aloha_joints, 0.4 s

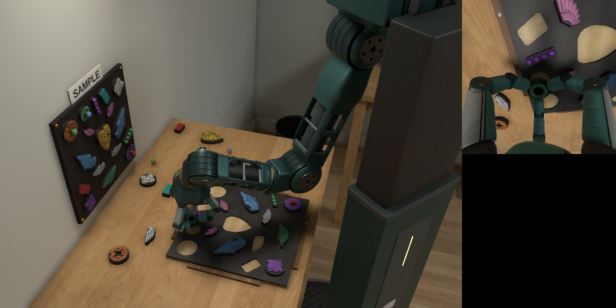R joints -80 12 105 -41 -104 -116, 214 352 37, 1 0 -100, -100 -1 -1, 33, tips 0 -25 136, 21 12 136, -22 13 136. Torso joints 670. Base. Camera -556 720 906, 67 -42 -61, -54 -84 0
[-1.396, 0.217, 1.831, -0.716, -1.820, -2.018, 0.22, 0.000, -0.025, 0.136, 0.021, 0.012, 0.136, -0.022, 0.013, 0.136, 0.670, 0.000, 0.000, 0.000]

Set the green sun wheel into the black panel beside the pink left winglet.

[-1.403, 0.213, 1.804, -0.713, -1.806, -1.986, 0.12, 0.000, -0.022, 0.134, 0.014, 0.008, 0.132, -0.015, 0.008, 0.132, 0.670, 0.000, 0.000, 0.000]
